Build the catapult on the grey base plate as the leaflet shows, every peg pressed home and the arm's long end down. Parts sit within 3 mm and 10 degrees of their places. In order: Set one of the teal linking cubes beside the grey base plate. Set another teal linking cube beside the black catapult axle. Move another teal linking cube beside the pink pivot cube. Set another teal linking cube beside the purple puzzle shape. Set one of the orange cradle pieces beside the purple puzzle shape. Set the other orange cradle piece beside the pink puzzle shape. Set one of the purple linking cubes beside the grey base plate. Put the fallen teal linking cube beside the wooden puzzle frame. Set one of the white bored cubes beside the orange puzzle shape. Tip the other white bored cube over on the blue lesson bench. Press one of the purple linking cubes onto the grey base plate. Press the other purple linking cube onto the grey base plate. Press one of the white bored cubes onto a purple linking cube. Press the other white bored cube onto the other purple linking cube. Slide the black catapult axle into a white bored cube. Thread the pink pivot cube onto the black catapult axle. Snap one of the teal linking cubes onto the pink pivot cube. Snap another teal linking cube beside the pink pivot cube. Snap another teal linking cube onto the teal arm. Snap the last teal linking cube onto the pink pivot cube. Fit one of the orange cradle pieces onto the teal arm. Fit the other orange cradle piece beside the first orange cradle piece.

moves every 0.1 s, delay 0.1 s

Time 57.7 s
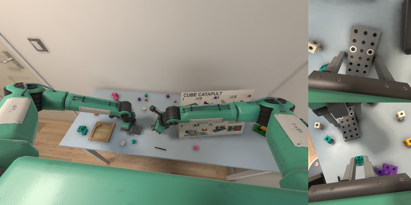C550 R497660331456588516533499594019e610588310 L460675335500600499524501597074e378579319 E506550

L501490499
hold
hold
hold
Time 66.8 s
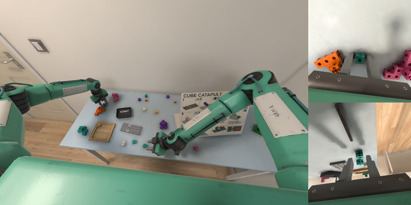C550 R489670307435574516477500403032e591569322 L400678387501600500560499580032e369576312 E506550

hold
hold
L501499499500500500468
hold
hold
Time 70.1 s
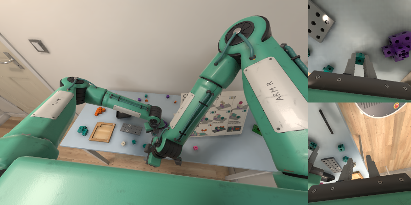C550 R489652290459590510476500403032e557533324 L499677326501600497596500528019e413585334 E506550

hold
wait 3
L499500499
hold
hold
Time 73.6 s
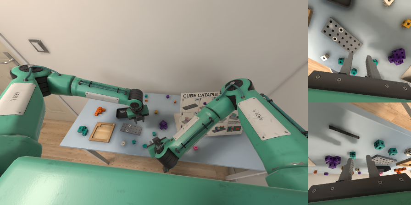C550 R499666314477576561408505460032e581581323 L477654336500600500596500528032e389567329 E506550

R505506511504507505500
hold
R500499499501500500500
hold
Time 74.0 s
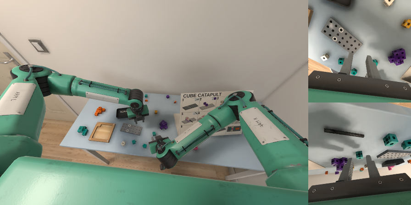C550 R501669319480571568404500472032e586590319 L477654336500600500596500528032e389567329 E506550

hold
R499504506
R498508513
R497510516501500500500
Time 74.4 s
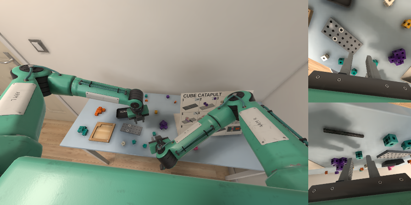C550 R501670320480571568404500472032e586590319 L477654336500600500596500528032e389567329 E506550

R497510516
R497510513e502505498
R498508509e504508496
R499504504
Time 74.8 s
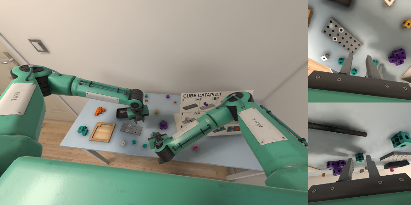C550 R500674327480570569404501472032e586591319 L477654336500600500596500528032e390567329 E506550

R500501501
L500499499
hold
hold
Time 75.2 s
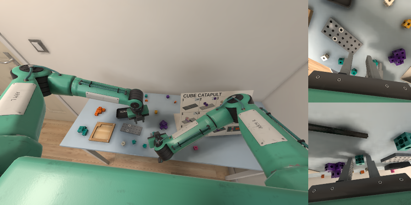C550 R499676329480570569404501472032e586593318 L477654336500600500596500528032e389567329 E506550

hold
R501499499500500500468
hold
hold
hold
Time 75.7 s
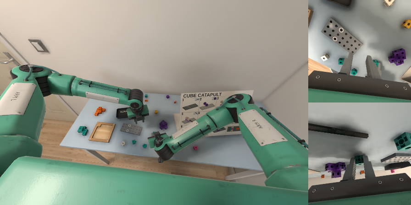C550 R499676328480570568404501472019e586593318 L477654336500600500596500528032e389567329 E506550

R500493499 L494499500
R500482499 L483499501
R497474499498503505500 L469499502e473493485
R492472500494509514500 L457499502
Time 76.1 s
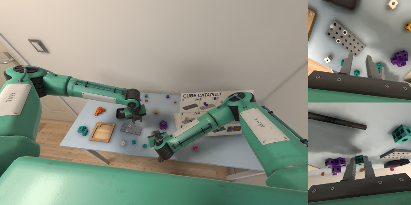C550 R499671328480570568404499472019e586591318 L471654336500600500596500528032e386566327 E506550

R488476501490515521500 L458499502
R486481502487518524500 L467499502
R485486502486519525500 L480499501
R485489503485519526500 L492499500
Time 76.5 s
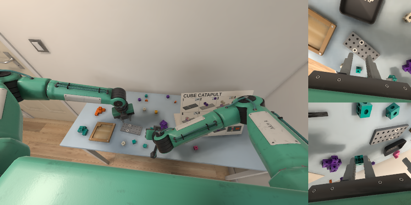C550 R494662329473574562406467498019e594593316 L455654338500600501596500528032e373564317 E506550

R485491503485519525500 L500499499500500500500
R485493502484519524500
R484495502483519523500
R484496502482519522500e502520487 L500499499
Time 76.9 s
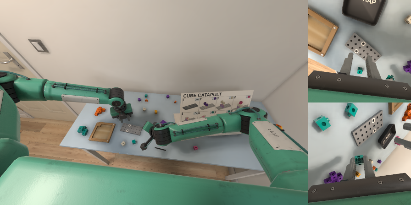C550 R486659331462575553429439535019e598602309 L454654338500600500596500528032e370564316 E506550

R484497502481520522500
R484498502481520521500
R485500502480519520500
R485501502480519520500
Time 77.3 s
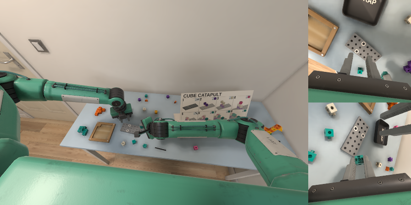C550 R479659332452576544465437570019e598613303 L454654338500600500596500528032e370564316 E506550

R485503502479520519500
R485504501478519518500
R485505502478518517500
R486507502479517516500
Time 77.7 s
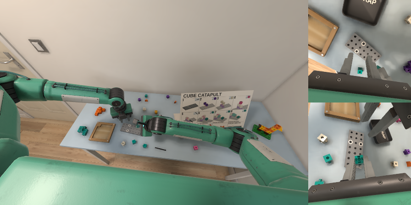C550 R473660333444574536501456590019e595624295 L454654338500600500596500528032e370564316 E506550

R487509501480516514500
R489511501482514512500
R492512500486511509500
R495514500490507506500
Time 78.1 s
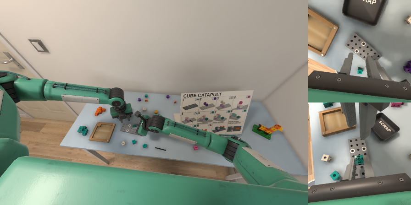C550 R466665334435571528532492594019e590632288 L454654338500600500596500528032e371564316 E506550

R498511500494504504500
R499505499
hold
hold
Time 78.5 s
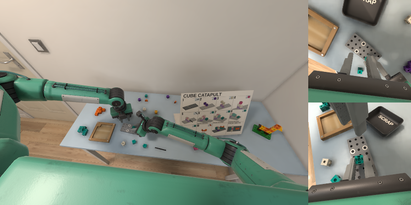C550 R465669334433570526537501593019e588635285 L454654338500600500596500528032e371564316 E506550

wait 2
R499502502501499498500
R498506505502499497500
R499508504
R501507500
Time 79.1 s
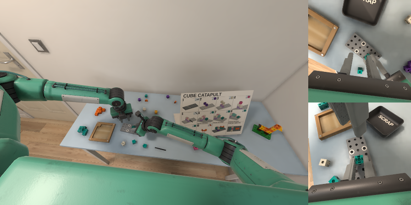C550 R464670335435571526536499593019e586635286 L454654338500600500596500528032e370564316 E506550

R501504499
hold
R501499499
hold
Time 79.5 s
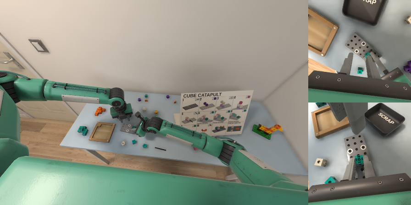C550 R464673336435571527536498593019e586636286 L454654338500600500596500528032e371564316 E506550

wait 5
R501499500500499501500
R500500500499499501500
R500501499
hold
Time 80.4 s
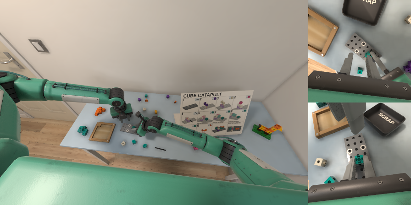C550 R464673336434571525535499594019e586635286 L454654338500600500596500528032e371564316 E506550

R502500498
hold
hold
hold
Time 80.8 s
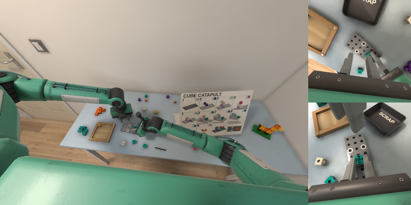C550 R465673336434571525535499594019e586635286 L454654338500600500596500528032e371564316 E506550

hold
R500500499
R500500499501501501500
R501500499501502501500
R501502499501502501500
R501503499
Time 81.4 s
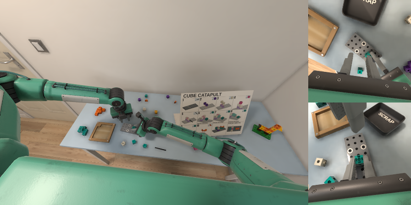C550 R465674336434571527537499593019e586636285 L454654338500600500596500528032e371564316 E506550

R501505499501501501500
R501507499
hold
R501507499500500499500
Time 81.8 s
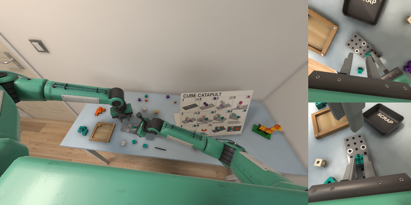C550 R464674336433569528538499593019e586637284 L454654338500600500596500528032e370564316 E506550

R501506499
R501504499
R501502499
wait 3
R501501499
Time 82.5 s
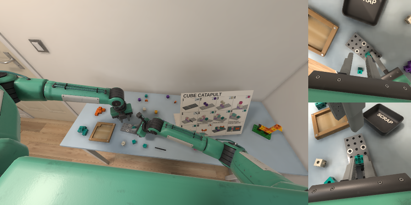C550 R465674336433569528538499593019e587637284 L454654338500600500596500528032e370564316 E506550

R501503499e500497504
R500505499
R501508499
R501510499
